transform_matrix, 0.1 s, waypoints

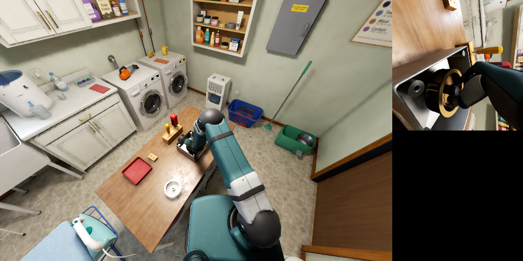R 587 241 76, 47 -29 -84, 43 90 -7, 16, tips 16 26 124, 15 69 125, 6 45 63. Base. Camera 16 178 955, 63 4 -78, 6 -100 0
matrix: -0.773 0.430 0.466 0.587 0.324 0.900 -0.291 0.241 -0.545 -0.074 -0.835 0.076; gripper: 0.016; thumb: 0.016 0.026 0.124; index: 0.015 0.069 0.125; middle: 0.006 0.045 0.063
base: 0.000 0.000 0.000

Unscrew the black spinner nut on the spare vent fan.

matrix: -0.770 0.573 0.280 0.588 0.505 0.816 -0.281 0.241 -0.389 -0.075 -0.918 0.078; gripper: 0.020; thumb: 0.016 0.023 0.124; index: 0.015 0.070 0.125
